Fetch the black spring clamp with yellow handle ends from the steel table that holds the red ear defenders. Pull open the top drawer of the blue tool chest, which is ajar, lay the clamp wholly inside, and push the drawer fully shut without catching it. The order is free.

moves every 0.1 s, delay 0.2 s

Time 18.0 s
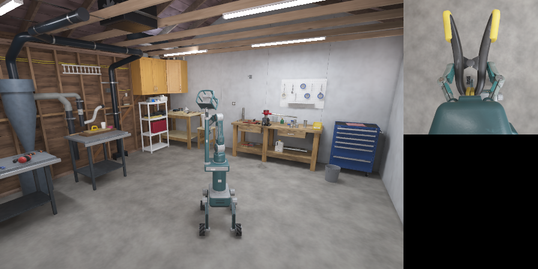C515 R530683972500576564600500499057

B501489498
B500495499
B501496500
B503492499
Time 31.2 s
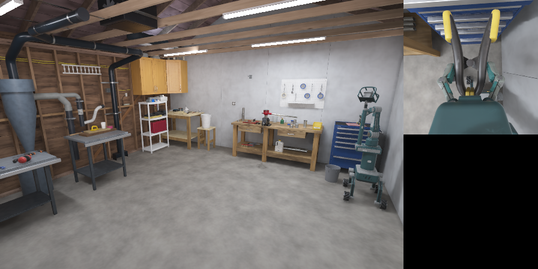C515 R999683999534576555585500447057

B556496500
B558496500
B556496500
B548497500
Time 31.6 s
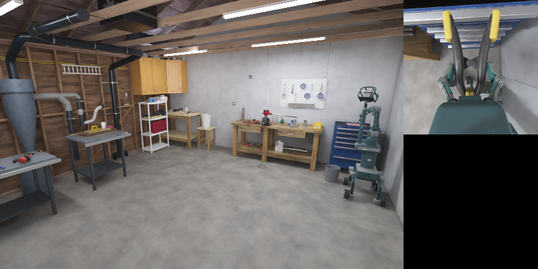C515 R999683999534576555585500447057

B536498500
B520498500
hold
hold
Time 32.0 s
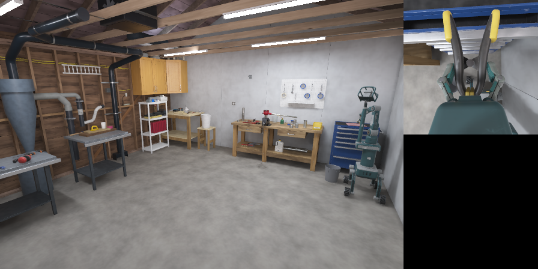C515 R999683999534577555585500447057

hold
hold
hold
R512500502500501500500
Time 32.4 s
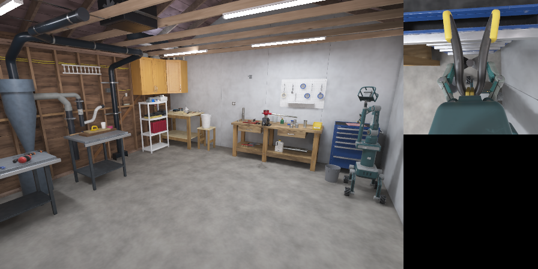C515 R999683999534576555585500447057

R524502507500503501500
R538504512500505501500
R547505515500507501500
R552506517500507501500
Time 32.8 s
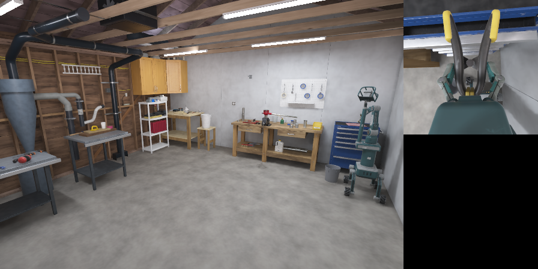C515 R999684999534577554584501445056

R554506517500507501500
R554505517499507501500
R554505517499507501500
R554506517500508501500
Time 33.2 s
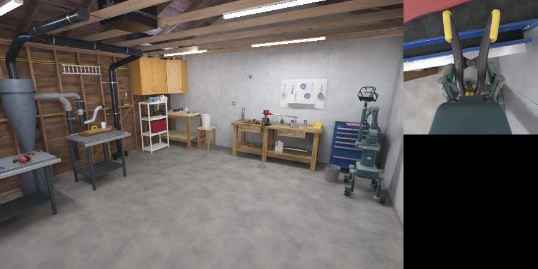C515 R999687999538578549577502437056

R554506516500508501500
R553506517500507501500
R553506517500507501500
R552508517500507500500
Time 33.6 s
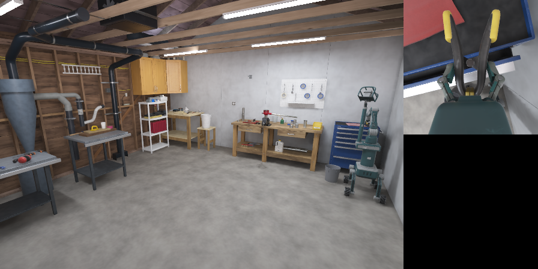C515 R999691999541580544570503429057

R550511516500506500500
R543518514500504500500
R536524511
R527524509
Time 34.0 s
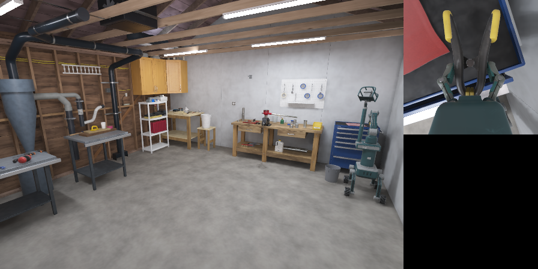C515 R999696999544581539563503423057

R520521506
R510517503
R503513500501501500513
R500506499
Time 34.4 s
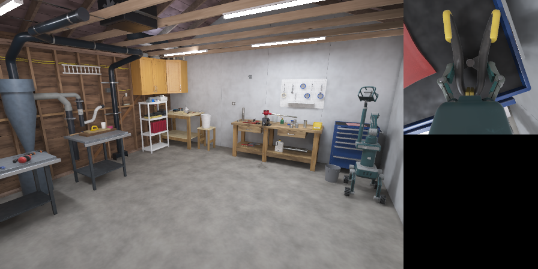C515 R999707999544581539563503422057

R499501499500500500500
hold
R499496499
R500487499
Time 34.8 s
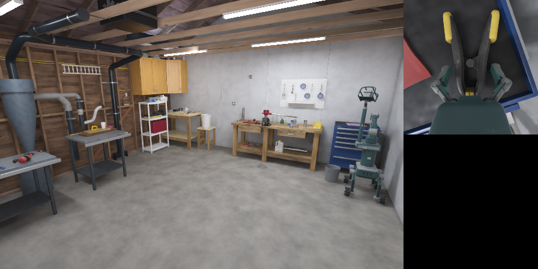C515 R999710999545581539562504422070

R498476499500500500494
R488468499500498500500
R475468501500497500484
R461480502499495500500
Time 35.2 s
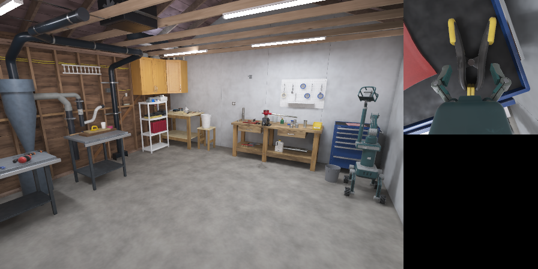C515 R999703999544581539562503422065

R450496503499493500483
R445504503499492500500
R445504502499493500483
R445504502499493500500
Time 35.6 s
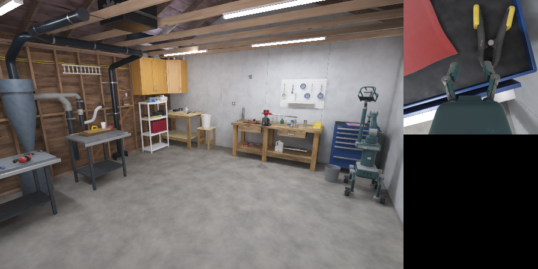C515 R999698999541581542569503428041

R445504503499492500483
R445504503499492500500
R445503502499493500486
R445503502499493500500
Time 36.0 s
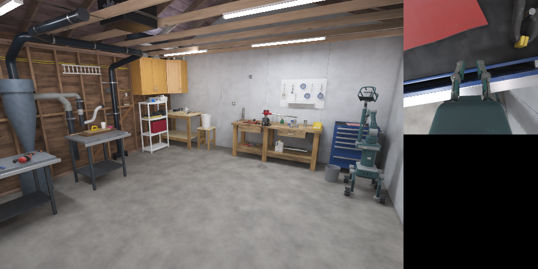C515 R999700999537581545577501436018

R447506503499493500489
R458514505500494501500
R471522506500495501500
R487523505
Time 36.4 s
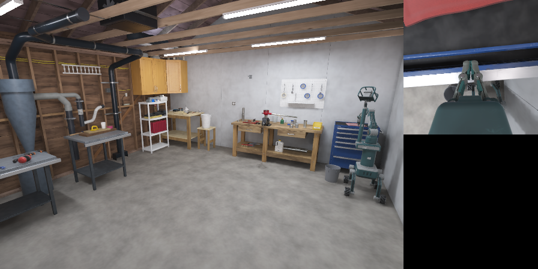C515 R999703999533582548583500444000

R497518504
R502509502
hold
hold
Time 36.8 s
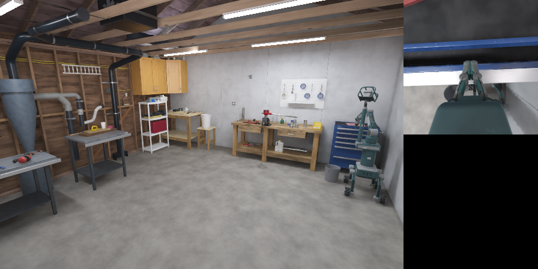C515 R999712999531582548584500446000

hold
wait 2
R500498497
hold
hold
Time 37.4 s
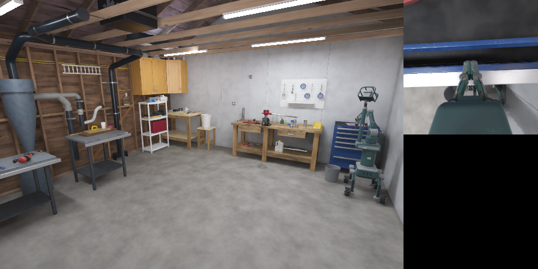C515 R999712999531582549584500446000

hold
R503505503
R507513507
R509518509
R507518508
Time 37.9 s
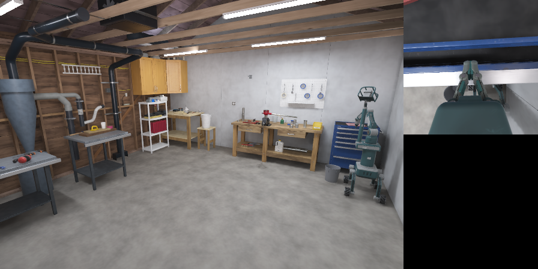C515 R999713999531582549584500446000

R499511498
R492504485
R487499478500499500500
R484500473498500500500
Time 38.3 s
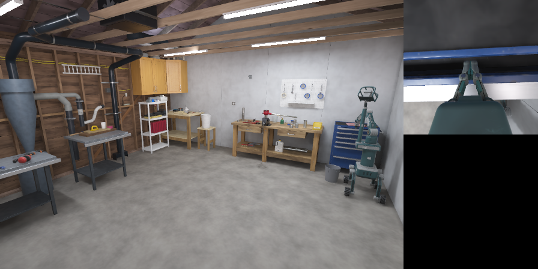C515 R999721999531582548584500446000

R480500468498500501500
R477500462497500502500
R474500458497500502500
R473500457497500502500
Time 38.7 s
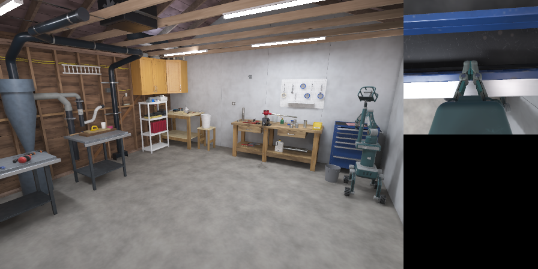C515 R999720999530582548585500447000

R472500457497500502500
R473500458497500502500
R476500462
R480500468498500501500
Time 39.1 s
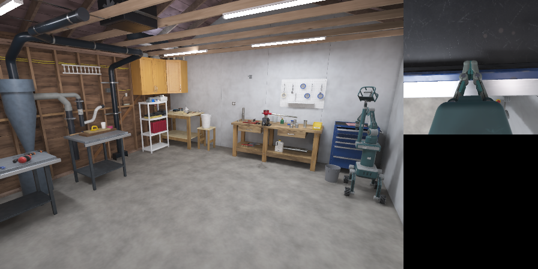C515 R999720999528585545585500447000

R483500473
R485500475
R488500480
R492498486
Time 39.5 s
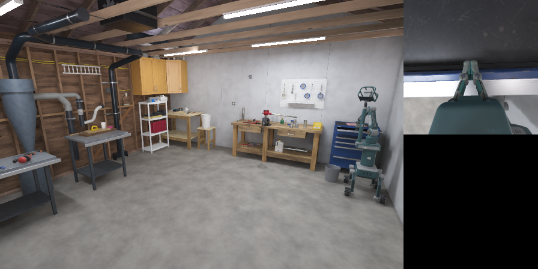C515 R999721999527586543585500447000

R498488495
R504476503500500500507
R513465509500501500500
R523461513501502500515
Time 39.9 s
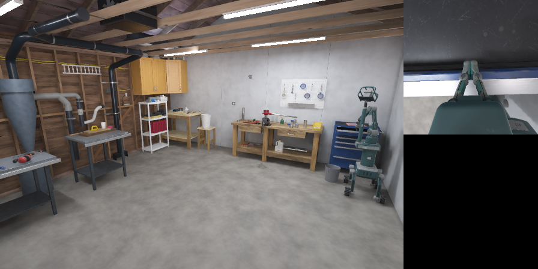C515 R999719999527587542585500447000

R536468516501503499500
R548479516501504499516
R553486516502505499500
R554487516502505499516
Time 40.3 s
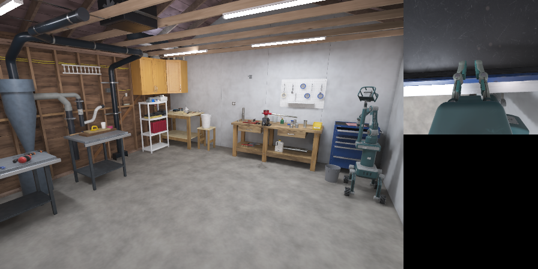C515 R999705999528586542583500445016

R553487516502505499500
R553487516502506499516
R553487516502506498500
R554487516502505498516
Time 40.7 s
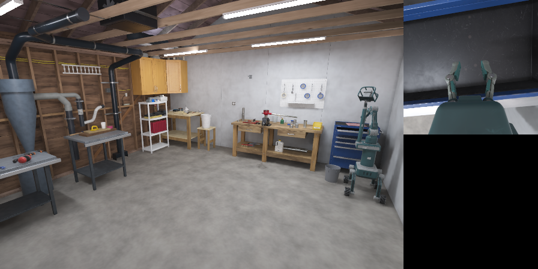C515 R999700999532585542579501439038

R554487516502505499500
R553488516502505499512
R553489516502506499500
R553490517502506498504
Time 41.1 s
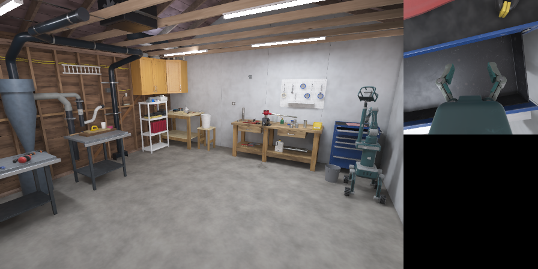C515 R999695999536584541574501433061

R553492518502505498500
R552494518502505499500
R550496518502506499500
R546497517502505499500
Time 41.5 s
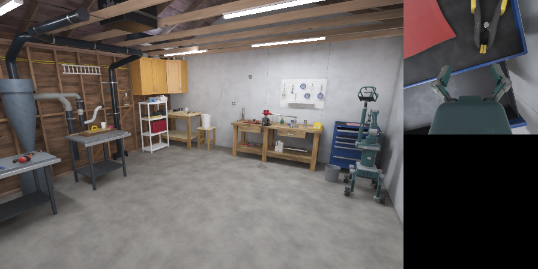C515 R999692999540582540569502427070

R534498513502504499500
R522498508
R510497504501501499500
R503498500
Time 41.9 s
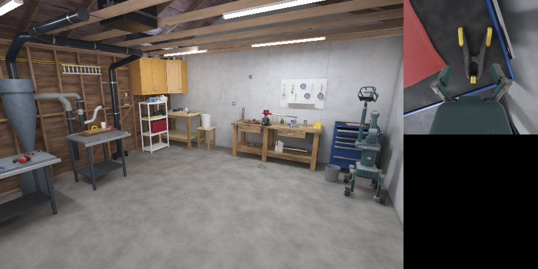C515 R999691999543581539563503423070

hold
hold
hold
hold
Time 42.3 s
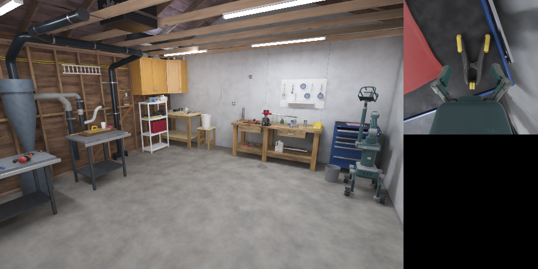C515 R999691999544581539563504422070

hold
R499499499
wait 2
R500498499
hold
R499503499500501499500
R499511498499502499500
R498520497498503499500
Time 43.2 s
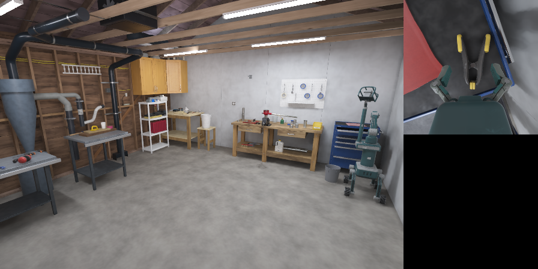C515 R999691999545581539562503422070

R498527496498504499500
R498529497499503499500
R499525498
R499519498
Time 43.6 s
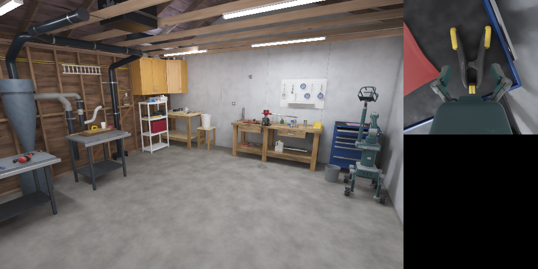C515 R999701999548581535559500419070

R499513499
R500508499
R500503499
hold
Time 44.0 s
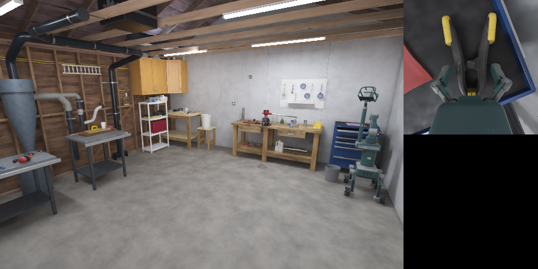C515 R999709999548581535558500419070

hold
R500498499500500500475
hold
hold
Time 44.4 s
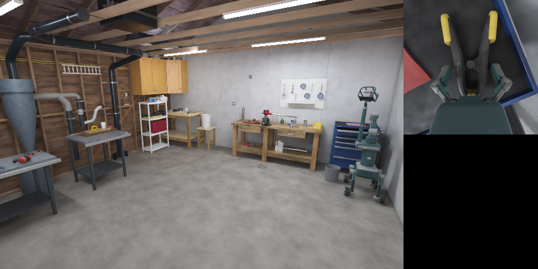C515 R999710999548581535558500419070

hold
hold
hold
R500493498
R500482498
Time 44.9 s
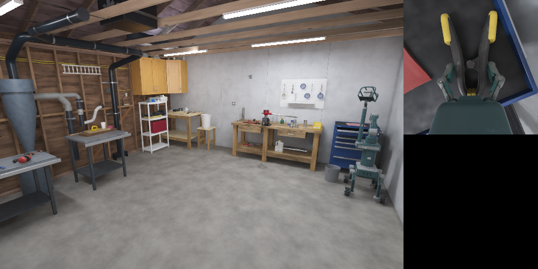C515 R999710999548581535558500419057

R494471497
R482466494
R468473489500499499500
R457487484500498500500
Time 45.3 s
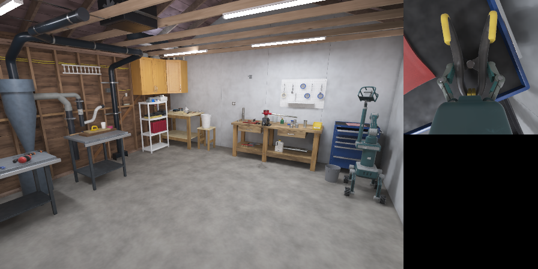C515 R999704999548581534558500419057

R450498482500498500500
R449500482500498500500
R449501482
R449501482500498501500
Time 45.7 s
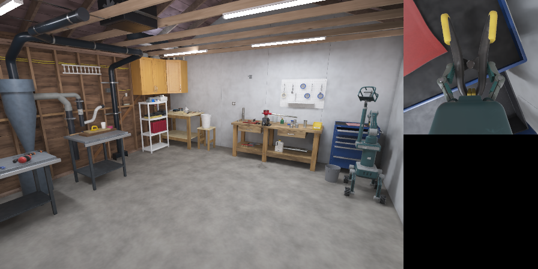C515 R999698999548580536560500420057

R449501482
R449501482499498500500
R449501482499498500500
R449501482500498501500
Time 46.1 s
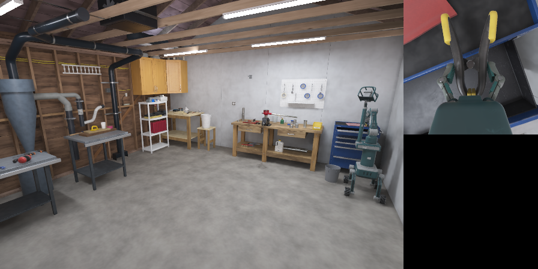C515 R999698999547580537562500422057

R455508484
R467520487500499500500
R481526492500499500500
R492523496
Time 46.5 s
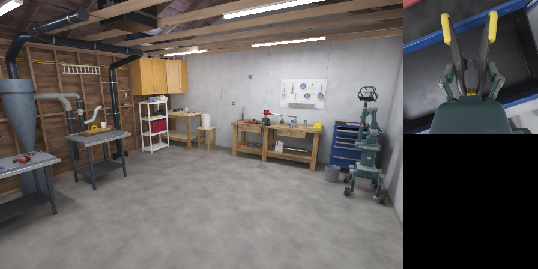C515 R999700999546580538564500423057

R498514498
hold
hold
hold
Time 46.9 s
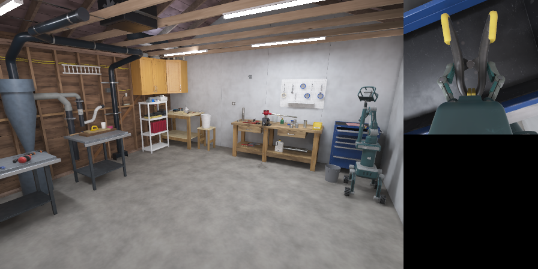C515 R999710999546580538565500424057

hold
hold
R501498499
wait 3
R501509498
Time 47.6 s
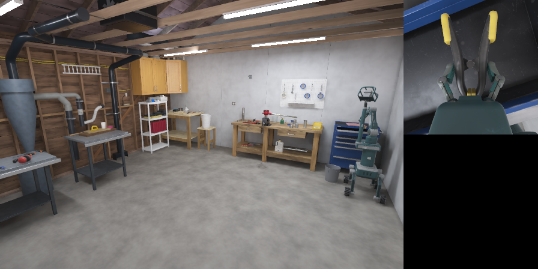C515 R999711999546580538565500424057

R500523498500500501500
R500537498
R500543498
R499539498
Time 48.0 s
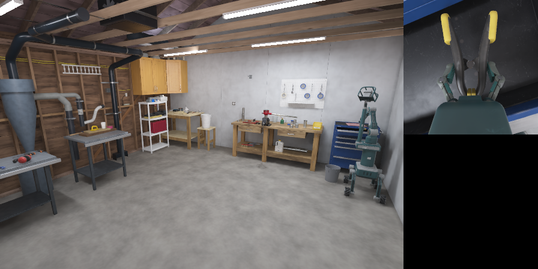C515 R999718999545581538565500424057

R499529498
R500520498
R500514498500500500513
R500507499
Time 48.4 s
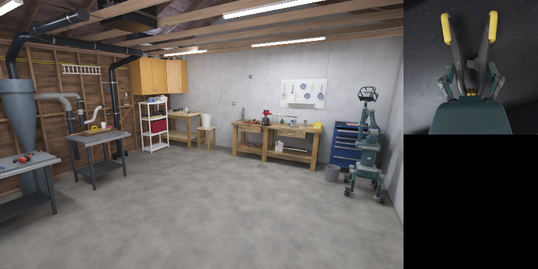C515 R999733999545581538565500424057

hold
R500498499
R500496498
R500490498
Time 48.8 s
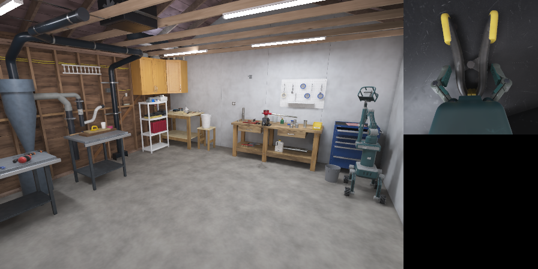C515 R999737999545581538565500424070

R501482499
R501472499
R500466498
R499462497
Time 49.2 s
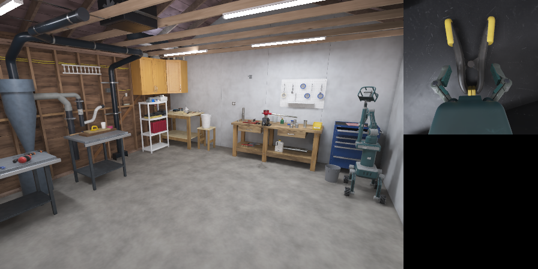C515 R999732999545581538565500424070

R499463497
R500469498
R500478498
R500488498
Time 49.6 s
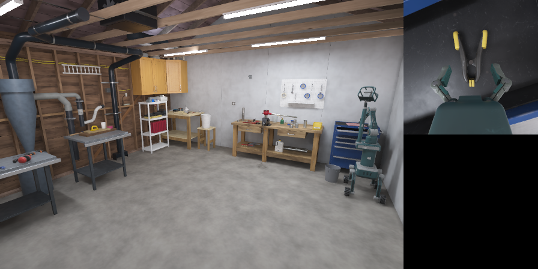C515 R999717999545581538565500424070

R500495498
hold
hold
R490497493500498500493
R479496487499496501479
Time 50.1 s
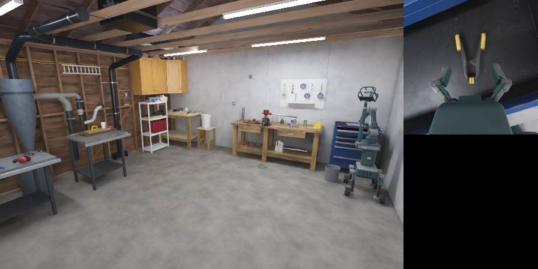C515 R999713999545581538565500424070

R466494480499494502500
R458494475498493502477
R453494472498492502500
R451494471497491503477
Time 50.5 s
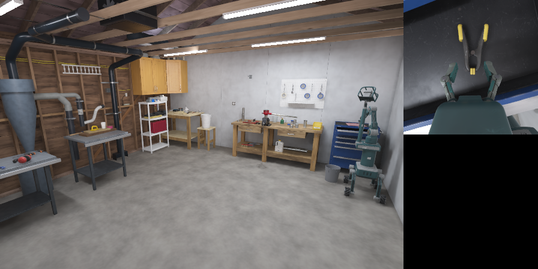C515 R999712999542582539569500427048

R450494471497491503500
R450494471497491503480
R450495471497491503500
R453499472497492503488
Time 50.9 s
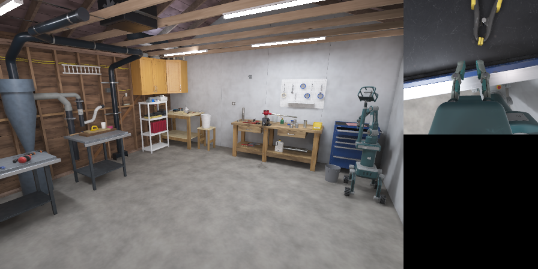C515 R999709999534584541577500436019

R465517479498494502500
R480533488499496502500
R495533500
R505521509
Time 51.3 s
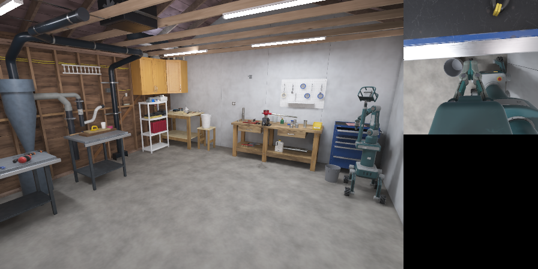C515 R999711999527587542584500445000

R511509516
R514502520
R520499527501500499500
R525499536503500498500
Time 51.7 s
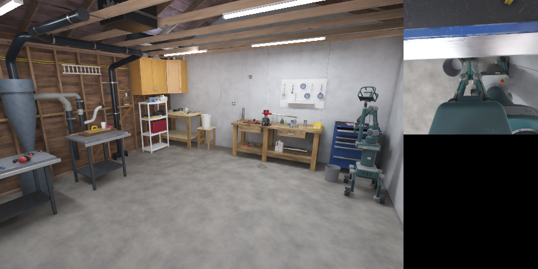C515 R999722999526587542585500447000

R529498542504500497500
R531498545504500497500
R532498547504500497500
R532498547504500498500
